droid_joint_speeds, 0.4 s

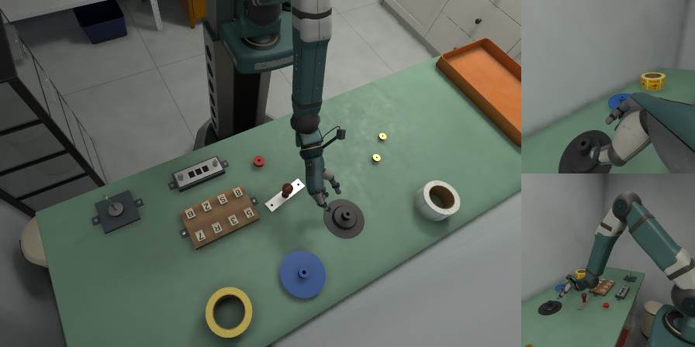R joints 7 36 122 -37 63, 655 -38 84, 60 46 -65, 61 -79 0, 31, tips 15 15 124, 15 78 125, 6 44 75. Torso joints 590. Camera 857 -433 890, -39 26 -88, 42 90 8

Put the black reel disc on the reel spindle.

[-0.02, 0.10, -0.07, -0.04, 0.01, 0.68, 0.000, 0.000, 0.000, 0.000, 0.000, 0.000, 0.000, 0.000, 0.000, 0.000]
